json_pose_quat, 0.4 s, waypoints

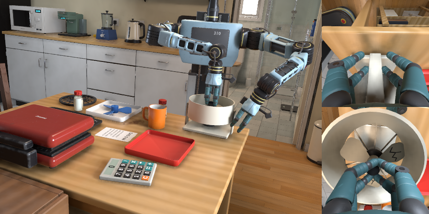R 457 46 133, 1 0 -100, 99 -12 1, 0, tips 20 0 127, 19 7 131, -19 3 128, -19 -13 130. L 480 169 51, -10 -43 -90, 98 -22 0, 45, tips 19 31 131, 19 -30 131, -19 -21 131, -19 21 131. Base. Camera 1735 33 498, -94 -15 -30, -18 98 6
{"right": {"position": [0.457, 0.046, 0.133], "rotation": [0.002, 0.750, 0.662, 0.003], "gripper": 0.000, "thumb": [0.020, 0.000, 0.127], "index": [0.019, 0.007, 0.131], "middle": [-0.019, 0.003, 0.128], "ring": [-0.019, -0.013, 0.130]}, "left": {"position": [0.480, 0.169, 0.051], "rotation": [0.140, 0.761, 0.609, -0.176], "gripper": 0.045, "thumb": [0.019, 0.031, 0.131], "index": [0.019, -0.030, 0.131], "middle": [-0.019, -0.021, 0.131], "ring": [-0.019, 0.021, 0.131]}, "base": [0.000, 0.000, 0.000]}

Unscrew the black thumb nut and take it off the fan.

{"right": {"position": [0.454, 0.045, 0.134], "rotation": [0.001, 0.276, 0.961, 0.001], "gripper": 0.001, "thumb": [0.018, 0.003, 0.127], "index": [0.019, -0.011, 0.122], "middle": [-0.019, -0.007, 0.123], "ring": [-0.019, 0.001, 0.124]}, "left": {"position": [0.479, 0.169, 0.049], "rotation": [0.139, 0.761, 0.610, -0.174], "index": [0.019, -0.031, 0.131], "middle": [-0.019, 0.000, 0.123], "ring": [-0.019, 0.001, 0.123]}}
